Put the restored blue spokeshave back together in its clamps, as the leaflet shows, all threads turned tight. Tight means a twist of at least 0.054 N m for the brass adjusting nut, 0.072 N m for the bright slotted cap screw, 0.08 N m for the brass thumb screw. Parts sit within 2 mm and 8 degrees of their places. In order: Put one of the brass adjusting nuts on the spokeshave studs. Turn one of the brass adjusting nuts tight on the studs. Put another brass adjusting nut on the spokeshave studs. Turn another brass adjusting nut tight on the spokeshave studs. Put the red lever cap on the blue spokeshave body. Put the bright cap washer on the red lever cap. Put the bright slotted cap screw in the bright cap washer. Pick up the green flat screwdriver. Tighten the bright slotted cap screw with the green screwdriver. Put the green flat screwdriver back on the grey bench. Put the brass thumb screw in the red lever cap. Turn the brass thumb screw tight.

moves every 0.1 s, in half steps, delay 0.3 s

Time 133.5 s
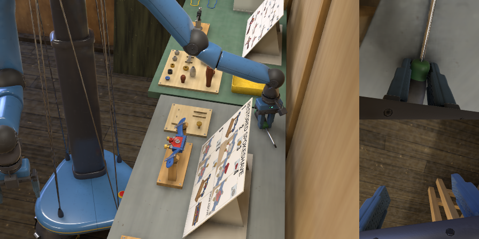C540 R393759462500600500597500524094e373711539 L598788584500600500402500479027e524705602

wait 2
R509498508503500498500 L500488500
R521498517508502497500 L500474500500502500500
R539498528512504496500 L496464501502518499500
R557498542517504492500 L487458503505538496500
R570496552521504488500 L465456507508556494500
R574494556526506488500 L445456507509570493500
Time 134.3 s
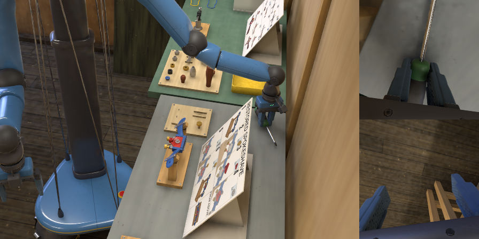C540 R397759464502600504597497523094e374711538 L598784584501600500402501482027e523706602

R579494560527506486500 L426454506512580493500
R589494565529506485500 L415450508517588492500
R591492569530506487500 L407452504516588495500
R591490569530506487493 L406454499516584498500
R590488567530506487500 L408460495516586501500
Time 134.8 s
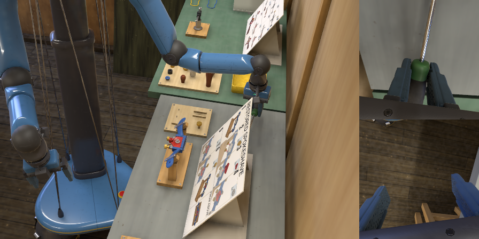C540 R418758479513596526597482516094e380709538 L584772585510599506411506544027e505718605

R589486570531506488483 L413466492514592502500
R588484571531506488500 L413466489514596502500
R586480572530506487473 L409466487513596500500
R583478572530506487500 L405466485514594499500
R581474572531506488487 L401466483517594499500
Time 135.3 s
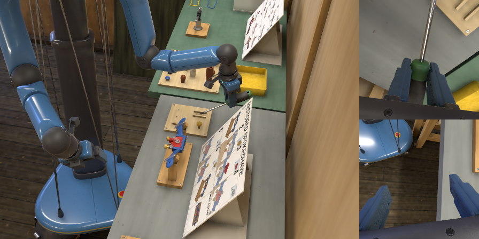C540 R443755498526582551595468503081e388706538 L559760585519598507476498597027e481727610

R573474568528506491500 L401468480517596499500
R562478558524504492496 L406474477517596499500
R545484541518502494500 L412482472520594497500
R527488525511502494500 L417488468519594495500
R514494512506502495500 L413498456508584504500
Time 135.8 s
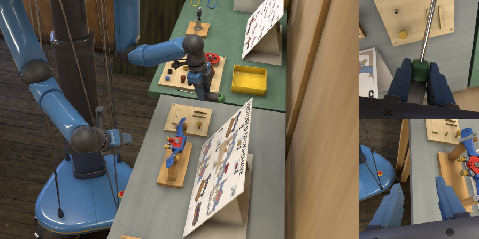C540 R464749516536564568591461489050e396704540 L535751581524597503555484582027e461729619

L406506444492568516500
L405518432481560525500
L409530421475556527500
L416540414472554526500
L423544410468554524500
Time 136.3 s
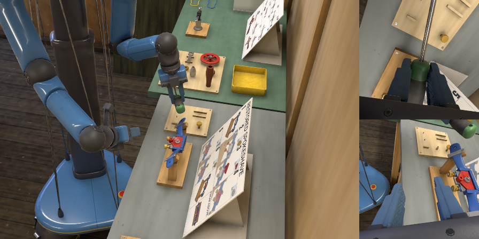C540 R471747522539555574589458484046e399703541 L507749569518598489598483510026e453727631

L435540419467548520500
L445534432471538515500
L458524449477528510500
L473514468485518507500
L487508483491508505500
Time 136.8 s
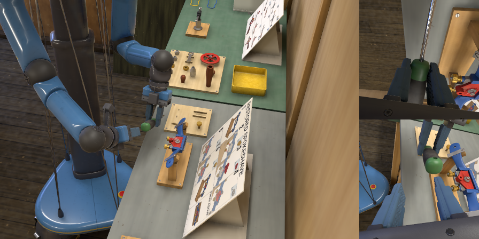C540 R471747522539555574589458484046e399703541 L486760547485592463593500464026e454726634

L495502494
hold
hold
R507506509 L500500500
R513512520500498503500
R518520529
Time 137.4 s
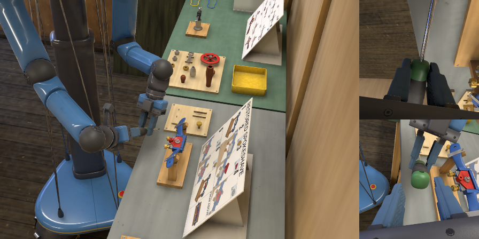C540 R471747522539555574589458484046e399703541 L481763540477587456588500453026e454727634

R521526537
R519530541
R519528538
R516522531
R510516523
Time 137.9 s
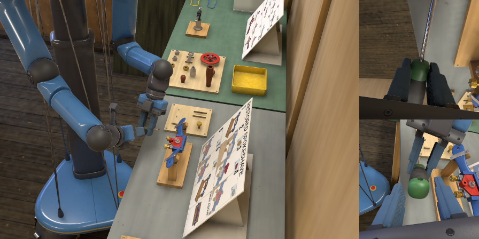C540 R474750527538556574590459485046e401704544 L481763540477587456589500453026e454727634

R504508512
R501502504
hold
R500498500500500500460
R500498500500500500460
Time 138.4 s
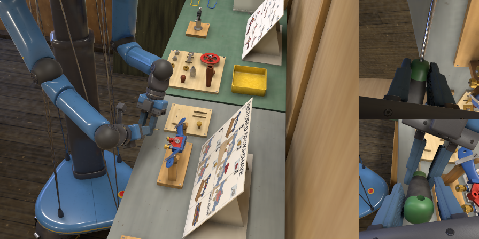C540 R479757536538556574590459485046e402706548 L481763540477587456589500453026e454727634

R500500500500500500460
R500500500
hold
R500498500500500500466
hold
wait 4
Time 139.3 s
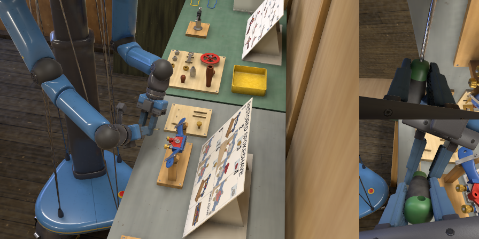C540 R479757536538556574590459485033e402706548 L481763540477587456589500454026e454727634

L498500501500500500515
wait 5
L502494503
L506482508500502500500
L508466517
L512450526
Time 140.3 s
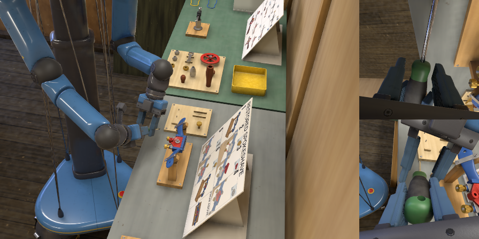C540 R479757536538556574590459485033e402706548 L481763541477587456589500454041e454727634

R502496499498498497500 L514448527
R502488493491494492500 L510460520
R504474482482484486500 L506478511
R505460471472474476500 L502492506
R509444460460462468500
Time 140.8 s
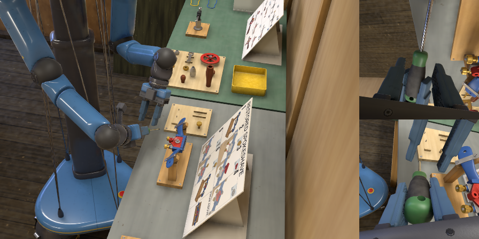C540 R479756536538556574590458486033e402706548 L484753546476587456588500453041e453727633

R512432450452450464500 L500500500
R515426448448442462500
R516426449447438465500
R519428455450434468500
R524434466451430472500
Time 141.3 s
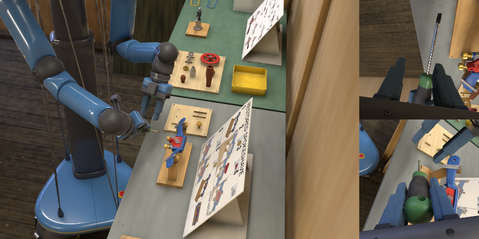C540 R480746528533568565578441521033e405702545 L484750547476587456588500453041e452727632

R531442478453428475500
R538446493454426480500
R546454510457422483500
R555462526460420488500
R561470539461420492500
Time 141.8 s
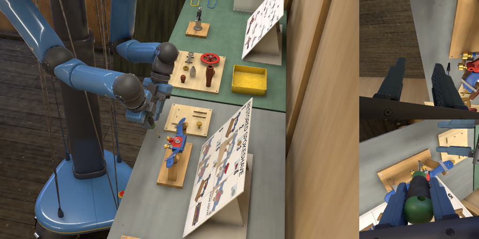C540 R486727516522587544524451584033e416690542 L484750547476587456588500453041e453727632

R566474550462420497500
R562482548467424500500
R551490539472430504500
R532504526481446505500
R513514510490468503500
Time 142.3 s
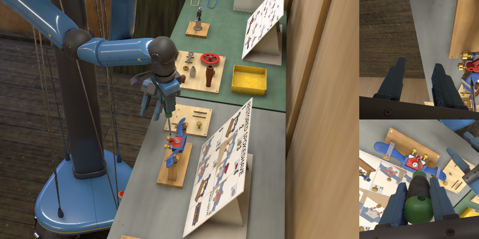C540 R503715523507599515444491582033e431678551 L484750547476587456588500453041e453727632

R502514499496486501500
R498508497497496500500
hold
hold
hold
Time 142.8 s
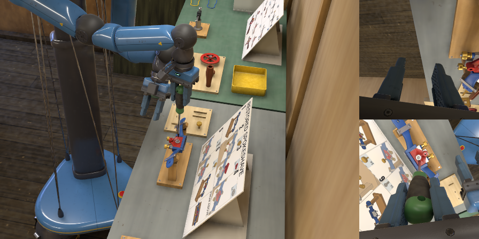C540 R511717528500600500415500552033e438671558 L485750547476587456588500453041e453727632

hold
R498502497500522500500
R495508496502540499500
R496510498500528497500
R499508498499510498500
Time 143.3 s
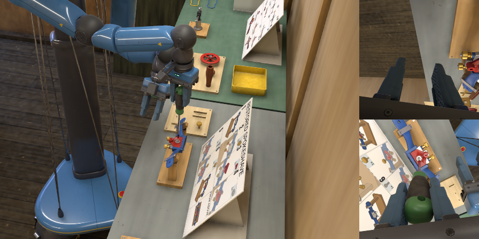C540 R510717528500600500415500552033e438672559 L484750547476587456588500453041e453727632

R500504500500508500500
R500502500500518500500
R498502501500552500500
R498502501500588500500
R498502501501604502500
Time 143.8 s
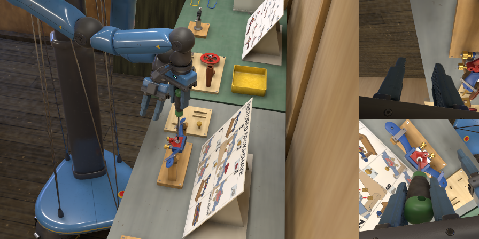C540 R510719528501600500428501569033e437674558 L484750547476587456588500453041e453727632

R500502500501606502500
R500502503501604502500
R500502503500604500500
R500502503500606500500
R498502501501606502500
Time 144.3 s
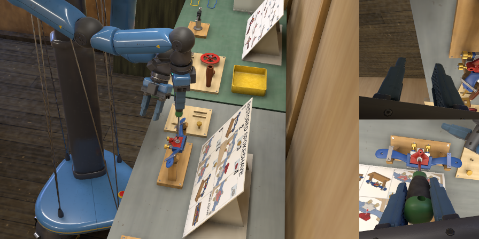C540 R510719528501600499498501600033e437674559 L484750547476587456588500453041e453727632

R500502500501606502500
R500502500501606502500
R498502501500606500500
R500502503500606500500
R501502502500606500500
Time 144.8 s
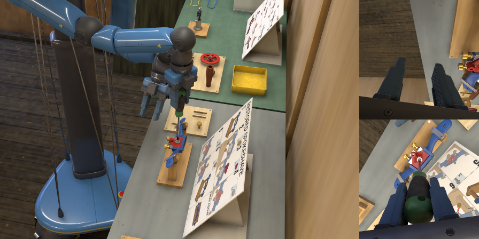C540 R510719528500600499579501562033e437673559 L484750547476587456588500453041e453727632

R500502500501604502500
R500502500502604499500
R500502500500598500500
R500500500501562502500
R500498500500518500500
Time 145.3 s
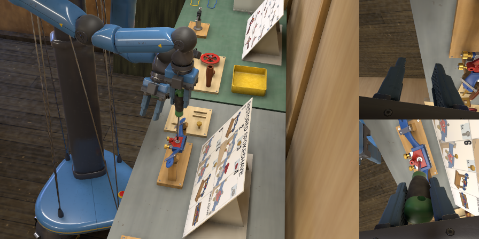C540 R510719528499600499590501456033e438672559 L484750547476587456588500453041e453727632

R498494501500490500500
R498490501500468500500
R500488500500432500500
R500490500500400500500
R498494501500388500500
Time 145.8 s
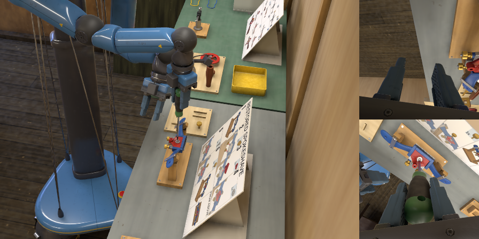C540 R510719528499600500563501422033e438672558 L484750547476587456588500453041e453727632

R498498501500386500500
R498498501501384502500
R500498500501384502500
R500498500500384500500
R497500500500384500500
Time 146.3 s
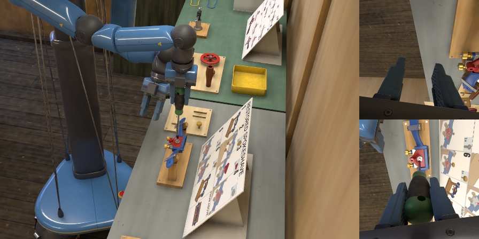C540 R510717528499600499600501501033e438672559 L484750547476587456588500453041e453727632

R497500500500386500500
R499500498500384500500
R499500498500384500500
R500500500500384500500
R500502500500384500500
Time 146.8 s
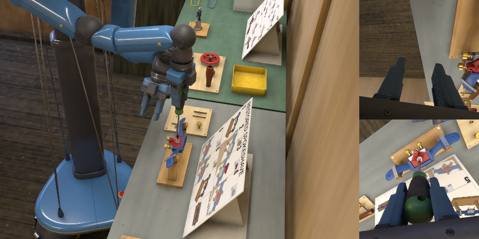C540 R510717528500600499543501590033e437673559 L484750547476587456588500453041e453727632

R500502500500392500500
R500500500500434500500
hold
hold
R500500500500500500500
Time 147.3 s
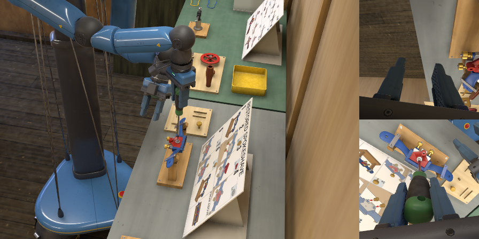C540 R510717528501600500446501584033e437674558 L484750547476587456588500453041e453727632

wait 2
R497502500
R497506500
R499508498
R500506500
R500504500500504500500
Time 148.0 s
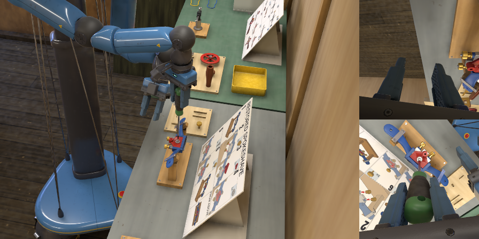C540 R510718528501600500431501573033e437674558 L484750547476587456588500453041e453727632

R500502500500516500500
R498500501500554500500
R498500501500590500500
R498500501500602500500
R500500500500604500500
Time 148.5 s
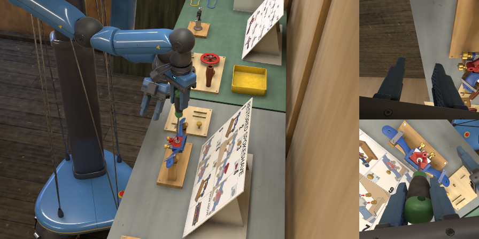C540 R510719528501600500436501577033e437674558 L484750547476587456588500453041e453727632

R500500500500606500500
R500500500500606500500
R500500500498606501500
R500500500498606501500
R500500500500606500500
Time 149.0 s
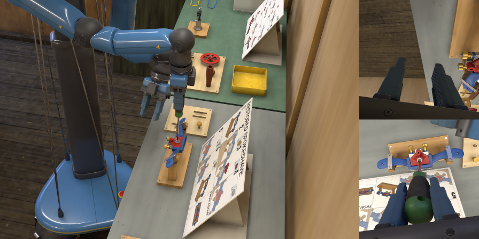C540 R510719528501600499515500599033e437674559 L484750547476587456588500453041e453727632

R500500500500606500500
R500500500498606501500
R500500500498604501500
R500500500500604500500
R499500498500606500500
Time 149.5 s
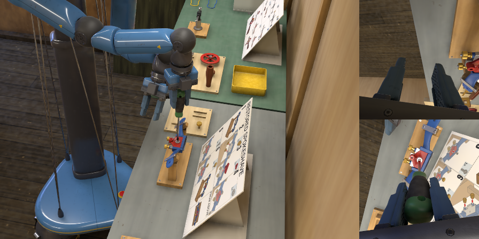C540 R510719528500600500592500538033e437673559 L484750547476587456588500453041e453727632

R499500498498606501500
R500500500500598503500
R500498500500560503500
R497496500
R497492500500490500500
